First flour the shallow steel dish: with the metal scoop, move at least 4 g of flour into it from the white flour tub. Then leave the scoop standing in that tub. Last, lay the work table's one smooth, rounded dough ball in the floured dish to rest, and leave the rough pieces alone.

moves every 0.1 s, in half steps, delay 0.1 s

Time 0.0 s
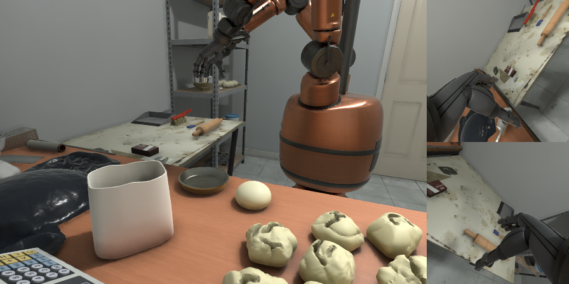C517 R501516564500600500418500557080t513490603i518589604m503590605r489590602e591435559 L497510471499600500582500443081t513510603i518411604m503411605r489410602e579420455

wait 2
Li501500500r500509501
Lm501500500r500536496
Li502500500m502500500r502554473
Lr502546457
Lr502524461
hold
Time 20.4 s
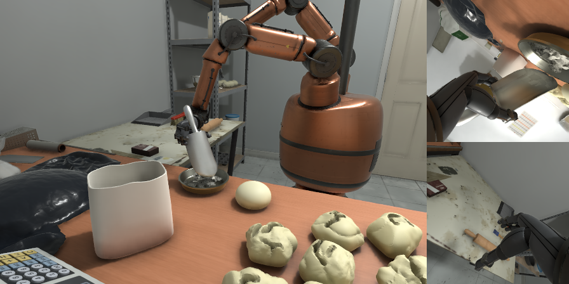C517 R500516564500600500418500557080t513490603i518589604m503590605r489590602e591435559 L486551421553502415585496552062t513500605i520424606m505428605r491464547e515478472

L488446462514518502500
L484430450519524503500
L483422444521526503500
L482420440524528503500
L482420437524528503500
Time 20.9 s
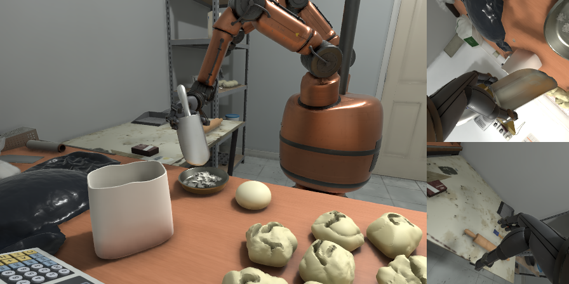C517 R500516564500600500418500557080t513490603i518589604m503590605r489590602e591435559 L482535408534518408594491533062t513500605i520424606m505428605r491464547e524458463

L482422434524528503500
L477424433524528503500
L471432428524528503500
L467442421524528503500
L461454413524528503500
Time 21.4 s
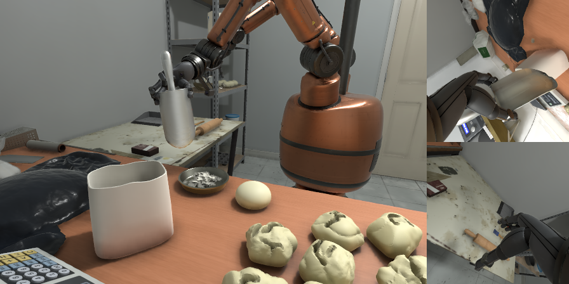C517 R501516564500600500418500557080t513490603i518589604m503590605r489590602e591435559 L475517392512537408599489509062t513500605i520424606m505428605r491464547e543439452

L456468411523526505500
L452482407523526505500
L448494406523526505500
L449498405521524503500
L453498406520522505500
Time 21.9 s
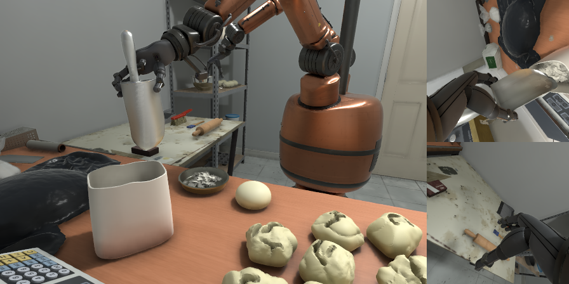C517 R500516564500600500418500557080t513490603i518589604m503590605r489590602e591435559 L462510366488557419598493480062t513500605i520424606m505428605r491464547e547444439

L461506421517518505500e492596425
L470516438513514504500t499482500
L470524453510514504500
L480540465509508502500
L491562481504504501500
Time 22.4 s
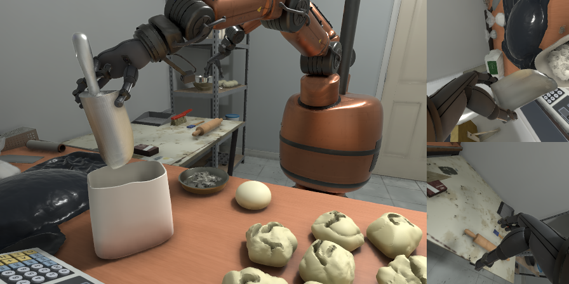C517 R500516564500600500418500557080t513490603i518589604m503590605r489590602e591435559 L452515349475566429594498465061t512500605i520424606m505428605r491464547e544469422

L497568494
R501498501 L500568500
L503558503501500501500
L502548504503500500500
L502536504504500498500t502482501
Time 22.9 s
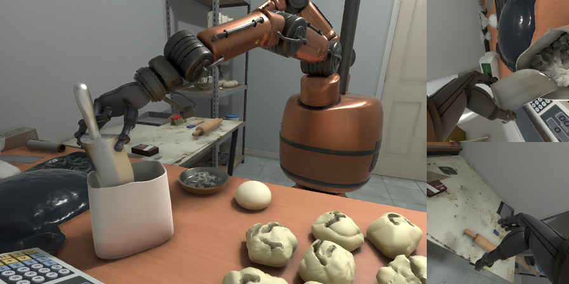C517 R500516564500600500418500557080t513490603i518589604m503590605r489590602e591435559 L452531347474567431593499464061t512500605i520424606m505428605r491464547e542483418

L503534506506500497500
L504526504
L503520503501500499500t501485501i499509501m500508499
L501514501501500499500t500494501i499504501m500504500
L501508501t500501500i500499500m500499500
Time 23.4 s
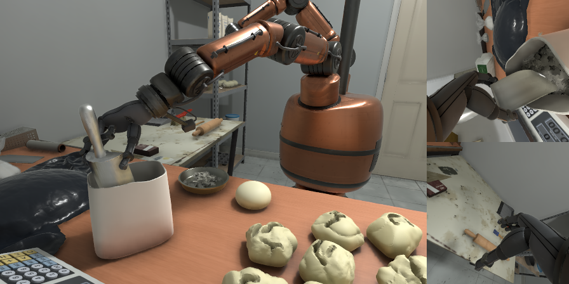C517 R501516564500600500418500557080t513490603i518589604m503590605r489590602e591435559 L452539348476570433593498464062t512500605i520424606m505428605r491464547e541487418

L500504500t500503500i500498500m500497500
Lt500504500i501496500m500495500
Lt501509499i500492500m500482500r500501503
Lt501509498i500491499m500484499r500501504
Lt501505499i500493498m500489499r500501504
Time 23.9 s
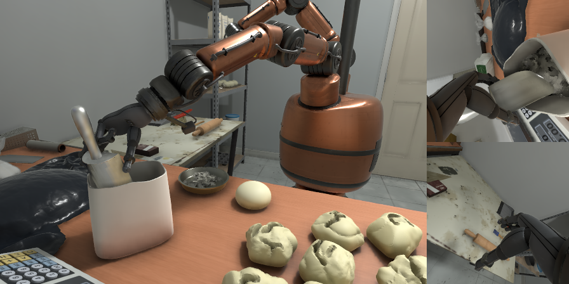C517 R501516564500600500418500557080t513490603i518589604m503590605r489590602e591435559 L452541348476570433593498464080t512508604i520416606m505416606r491464548e541488418

Lr500501505
Lt500499500
Lr500501504
Li500497499
hold
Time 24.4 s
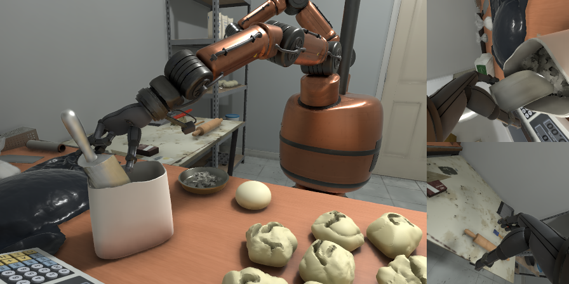C517 R501516564500600500418500557080t513490603i518589604m503590605r489590602e591435559 L452541348476570433593498464081t513510603i520414605m505410605r491466554e541488418

L502496504
L503488508
L506474517501500501500
L513460528
L524452536506496500500
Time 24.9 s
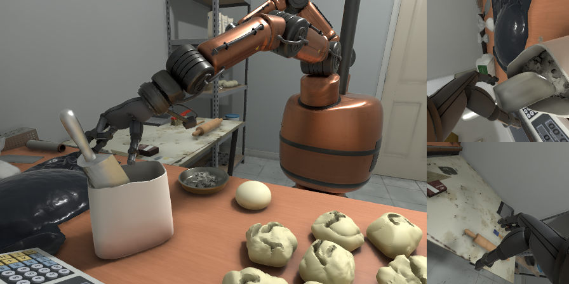C517 R500516564500600500418500557080t513490603i518589604m503590605r489590602e591435559 L453537351476571434593499464081t512510603i520412605m505410605r491466555e543483417

L543454536513490501500
L561462531520484502500
L573472527526480502500
L577482522528478502500
L580492525528476502500
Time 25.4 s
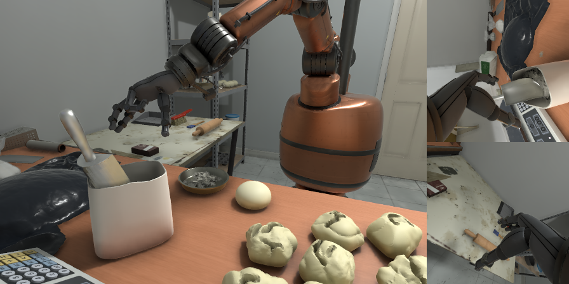C517 R501516564500600500418500557080t513490603i518589604m503590605r489590602e591435559 L468528359482580443597505477081t512510603i520412605m505410605r491466555e554460419

L579502529528476502500
L581512536528478502500
L584524542530478503500
L586532546530476503500
L575532542526480502500
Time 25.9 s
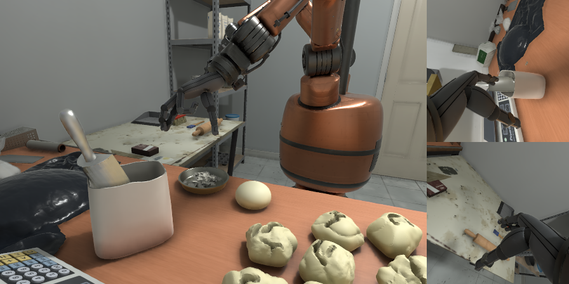C517 R500516564500600500418500557080t513490603i518589604m503590605r489590602e591435559 L487530368490591461599510498081t512510603i520412605m505410605r491466555e569447419

L551522530516486501500e539492493
L532514518511492500500e516490504
L523512516508494500500e499488510
L522512515507494501500e496486513
L526512513507494501500e495486514
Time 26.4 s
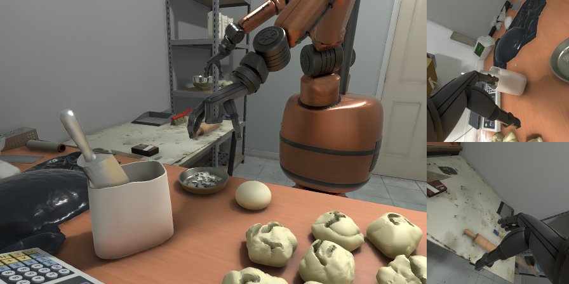C517 R500516564500600500418500557080t513490603i518589604m503590605r489590602e591435559 L501537376493596474599510512081t512510603i520412605m505410605r491466555e579445418

L526510513507494501500
L525512514508494500500
L542522525514488502500e490482520
L567536540523480502500e481478526
L573550542523480502500e481490515
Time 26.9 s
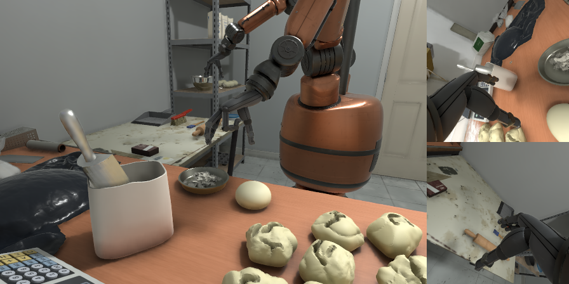C517 R501516564500600500418500557080t513490603i518589604m503590605r489590602e591435559 L510542382494598484597510522081t512510603i520412605m505410605r491466555e577441422

L565564538520482502500e480510498
L546572526516488501500e475528483
L528572514510494501500e469538474
L512556508506496500500e472536477
L504536504e480526487
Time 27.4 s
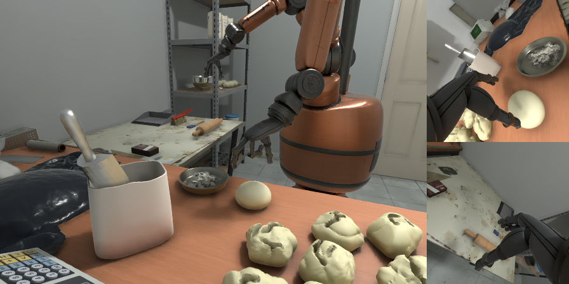C517 R500516564500600500418500557080t513490603i518589604m503590605r489590602e591435559 L523559390493600498594507534081t512510603i520412605m505410605r491466555e570444421

L503518500
hold
L500500500
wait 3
Lt500504499i500494498m500498499r500500502
Lt500511495i499487493m500492496r500497518
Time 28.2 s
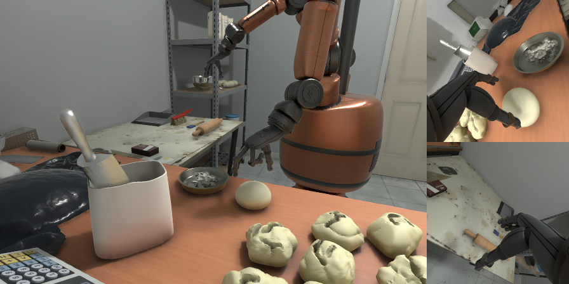C517 R501516564500600500418500557080t513490603i518589604m503590605r489590602e591435559 L523562390494600498593507535081t512510603i520412605m505410605r491466555e568448419

Lt499516491i498479487m499486492r498472539
Lt499516488i498483487m499485489r497440537
Lt499511490i499488490r497428516
Li500493493m499491493r500446496
Li500497497r501474490
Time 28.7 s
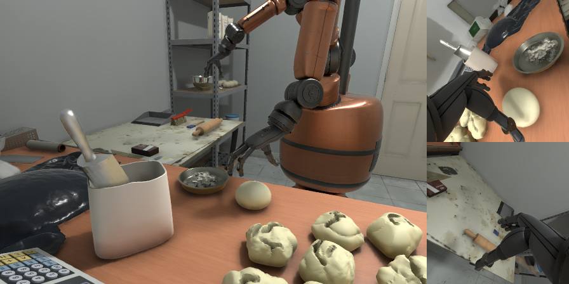C517 R501516564500600500418500557080t513490603i518589604m503590605r489590602e591435559 L523562390494600498593507535081t511530591i518392592m504394594r488406596e568448419

Lt501501499r501490494
L500502500m500499499
L500508500500502500500
L500518500e487514493
L500534500500502500500e476526491
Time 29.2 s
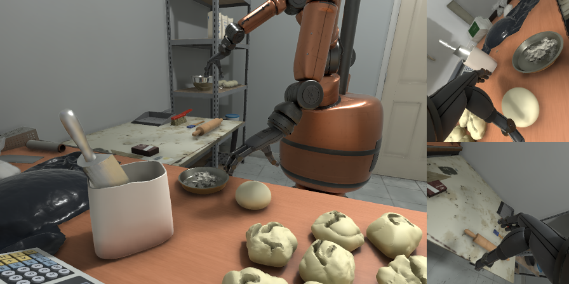C517 R501516564500600500418500557080t513490603i518589604m503590605r489590602e591435559 L523564390494600498594507534081t512531589i518390590m503389591r489389588e568448419

L499544499e471536487
L500546500500502500500e470538489
L501542499t501496504i500510508m500509507r500508507e470536491
L501540499t501489509i500514510m500513509r500512509e470536494
L500534500i500515510m500513509r500512509e473530497
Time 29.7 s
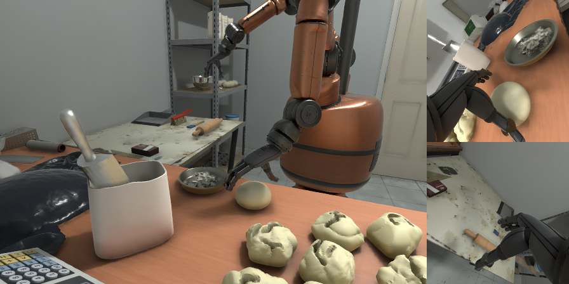C517 R501516564500600500418500557080t513490603i518589604m503590605r489590602e591435559 L523575390493600498594507533081t513529591i518394594m503393594r489392591e560457416

L500524500t500491506i500515509m500513508r500512508e479522500
L501514501t500495503i500513506m500512506r500512507e485514502
L501508501t500496502i500511504m500512504r500512505e486510503
L500504500t500495503i500504502m500505502r500511502e489506503
Lt500493504i500503501m500504501r500504501
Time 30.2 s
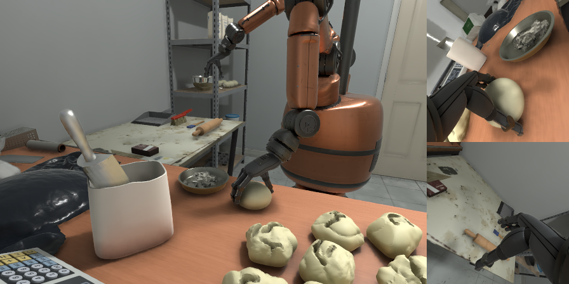C517 R501516564500600500418500557080t513490603i518589604m503590605r489590602e591435559 L523580390493600498594507533081t513519599i518413605m504411605r489409602e555463416

Lt500492504m500504500r500503500
Lt500492503
Lt500492503
L500502500
Lt500498501r500504500
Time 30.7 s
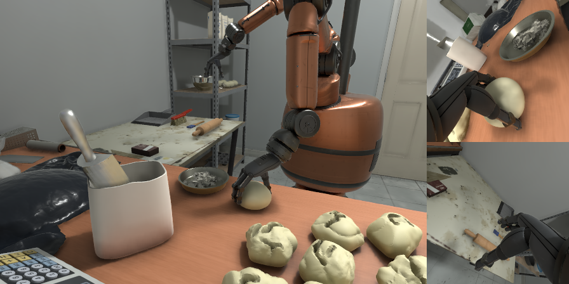C517 R501516564500600500418500557080t513490603i518589604m503590605r489590602e591435559 L523580390494600498594507533081t513512603i518415605m504415605r489416602e554463416

Lt500493502i500504501m500503501r500505500
Lt500488503i500507501m500504500r500505500
Lt500485504i499508502m500505501
Li499507501m500505500r500504500
Lt500488503r500504500
Lt500489502i500506500m500504500
Lm500504500r500505500
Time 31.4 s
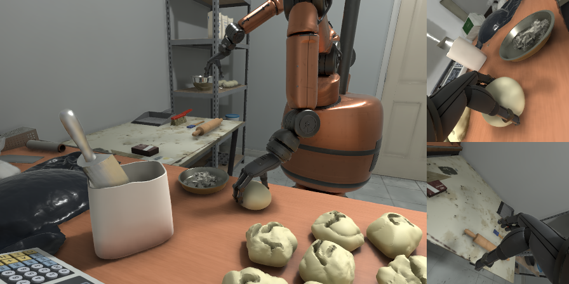C517 R501516564500600500418500557080t513490603i518589604m503590605r489590602e591435559 L523580390494600498594507533073t513505605i517421606m503419605r489420602e554463416

L500498500
L500488500m500504500r500505500
L500472500i500504500
L499454501t499493501
L492442506r501504500
L478438518
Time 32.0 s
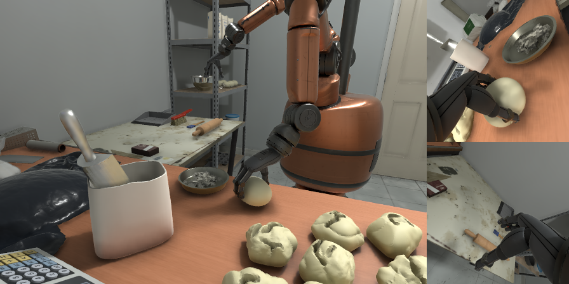C517 R500516564500600500418500557080t513490603i518589604m503590605r489590602e591435559 L523576390494600498594506533069t514503605i517422606m503421605r489422602e555458418

L460448531
L440472545i500503500m500502500r500504500
L429492554
L425498559i500503500m500502500e448500545
L423498560i500503500e436502558
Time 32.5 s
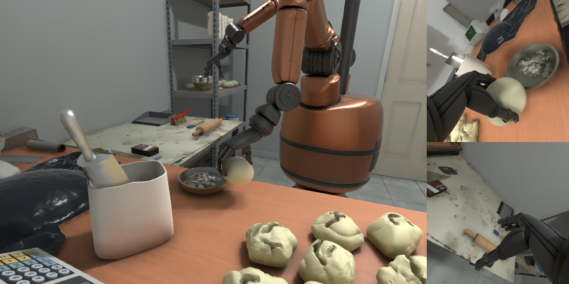C517 R500516564500600500418500557080t513490603i518589604m503590605r489590602e591435559 L511565399493600498594507533067t513503605i517423606m503422605r489424602e552450427

L425500559499500499500m500502500e436506564
L434508551i500503500e442514558
L452524537t499493501e447526546
L471536522r500503500e450538533
L486540509i500503500m500502500e460544520
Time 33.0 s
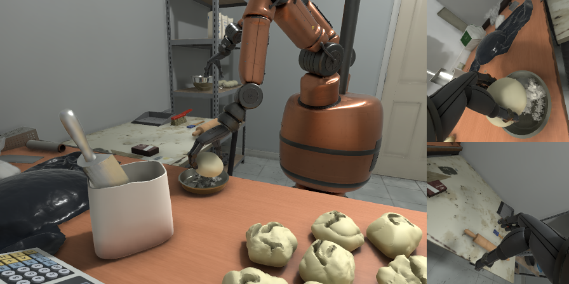C517 R500516564500600500418500557080t513490603i518589604m503590605r489590602e591435559 L493568413494600498594507533066t513502605i517424605m503423605r489425602e536453442

L496536504e468536517
L501526501r501503500e477530514
L503518500t500495500i500502500m500501500r501502500e482522511
L501510499t500502499i500494499m500494499r501494500e488512510
L501504499t499511496i500485497m500485498r500486499e493508507
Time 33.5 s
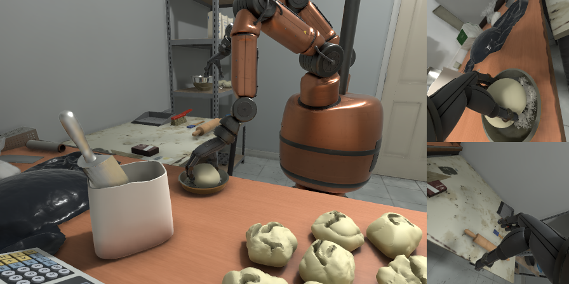C517 R500516564500600500418500557080t513490603i518589604m503590605r489590602e591435559 L491576414494600498594507533065t513502605i517425605m503424605r489425602e528462446

Lt499514495i500481496m500481497r500481497
Lt499513495i500486496r500484497
Lt500507497
hold
hold
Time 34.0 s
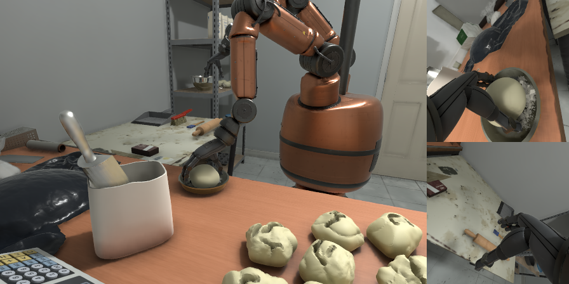C517 R501516564500600500418500557080t513490603i518589604m503590605r489590602e591435559 L491577414494600498594507533081t513516600i518406601m503405602r490405599e527463447

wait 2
L500490500
L500480500e501484514
L500460500e507470520
L501444501
L507432501
